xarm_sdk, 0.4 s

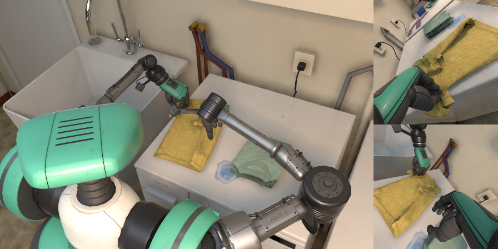R 482 -25 996, 1 0 -100, 91 42 1, 33, tips 15 23 124, 21 71 125, 4 71 125, -13 72 122, -28 73 109. L 627 192 865, 1 -3 -100, -13 99 -3, 0, tips 13 -39 123, 21 -48 125, 2 -49 125, -13 -47 122, -28 -49 110. Base. Camera -197 -417 1831, 57 40 -71, 50 -86 -9
right.set_servo_cartesian([481.9, -25.1, 996.5, 179.5, 0.0, 115.0])
right.set_gripper_position(296)
right.move_thumb(14.8, 22.6, 124.4)
right.move_index(20.9, 71.1, 125.3)
right.move_middle(4.2, 71.1, 125.1)
right.move_ring(-12.7, 72.0, 121.5)
right.move_little(-27.5, 73.5, 109.2)
left.set_servo_cartesian([627.5, 191.9, 865.4, -178.3, 0.3, -172.7])
left.set_gripper_position(0)
left.move_thumb(12.9, -39.0, 123.5)
left.move_index(21.4, -47.5, 124.6)
left.move_middle(1.9, -48.7, 124.6)
left.move_ring(-12.8, -47.4, 121.9)
left.move_little(-28.0, -49.2, 109.5)
base.move(0.0, 0.0, 0.0)

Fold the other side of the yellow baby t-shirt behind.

right.set_servo_cartesian([482.1, -25.0, 996.3, 179.5, 0.0, 115.0])
right.set_gripper_position(299)
right.move_thumb(14.9, 22.4, 124.5)
right.move_ring(-12.7, 72.1, 121.5)
right.move_little(-27.5, 73.7, 109.2)
left.set_servo_cartesian([628.0, 181.5, 866.3, -178.8, 0.3, -172.7])
left.move_thumb(19.0, -70.1, 107.7)
left.move_index(18.6, -29.6, 115.1)
left.move_middle(4.4, -39.3, 119.9)
left.move_ring(-12.7, -48.2, 121.8)
left.move_little(-27.6, -49.6, 109.5)
